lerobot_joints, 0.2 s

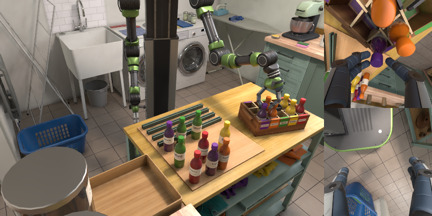R joints 3 -24 63 -2 -74 -1, 99 -224 573, 9 0 -100, 100 -1 9, 126, tips 0 -75 146, 12 74 147, -12 74 147. L joints 22 31 83 -4 -74 -147, 687 427 1038, 20 -24 -95, 66 75 -5, 32, tips 0 25 145, 12 -24 146, -12 -24 147. Torso joints 706. Base. Camera 1658 -284 1731, -82 14 -56, 16 99 1
{"right_j1.pos": 3.0, "right_j2.pos": -24.2, "right_j3.pos": 63.4, "right_j4.pos": -1.6, "right_j5.pos": -73.9, "right_j6.pos": -1.5, "right_grip.pos": 100, "right_thumb_x.pos": 0.0, "right_thumb_y.pos": -74.9, "right_thumb_z.pos": 145.6, "right_index_x.pos": 11.5, "right_index_y.pos": 73.7, "right_index_z.pos": 146.7, "right_middle_x.pos": -11.5, "right_middle_y.pos": 73.7, "right_middle_z.pos": 146.7, "left_j1.pos": 21.9, "left_j2.pos": 31.2, "left_j3.pos": 83.3, "left_j4.pos": -3.7, "left_j5.pos": -74.1, "left_j6.pos": -146.6, "left_grip.pos": 26, "left_thumb_x.pos": 0.0, "left_thumb_y.pos": 25.0, "left_thumb_z.pos": 145.4, "left_index_x.pos": 11.5, "left_index_y.pos": -24.4, "left_index_z.pos": 146.5, "left_middle_x.pos": -11.5, "left_middle_y.pos": -24.3, "left_middle_z.pos": 146.7, "t1.pos": 706.1, "forward.pos": 0.0, "left.pos": 0.0, "turn_left.pos": 0.0}

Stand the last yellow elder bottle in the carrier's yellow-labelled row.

{"right_j1.pos": 3.0, "right_j2.pos": -24.2, "right_j3.pos": 63.5, "right_j4.pos": -1.6, "right_j5.pos": -73.9, "right_j6.pos": -1.5, "right_grip.pos": 100, "right_thumb_x.pos": 0.0, "right_thumb_y.pos": -74.8, "right_thumb_z.pos": 145.6, "right_index_x.pos": 11.5, "right_index_y.pos": 73.6, "right_index_z.pos": 146.8, "right_middle_x.pos": -11.5, "right_middle_y.pos": 73.6, "right_middle_z.pos": 146.8, "left_j1.pos": 21.3, "left_j2.pos": 32.9, "left_j3.pos": 84.6, "left_j4.pos": -3.8, "left_j5.pos": -77.6, "left_j6.pos": -146.8, "left_grip.pos": 28, "left_thumb_x.pos": 0.0, "left_thumb_y.pos": 27.0, "left_thumb_z.pos": 145.4, "left_index_x.pos": 11.5, "left_index_y.pos": -26.4, "left_index_z.pos": 146.5, "left_middle_x.pos": -11.5, "left_middle_y.pos": -26.3, "left_middle_z.pos": 146.7, "t1.pos": 706.1, "forward.pos": 0.0, "left.pos": 0.0, "turn_left.pos": 0.0}
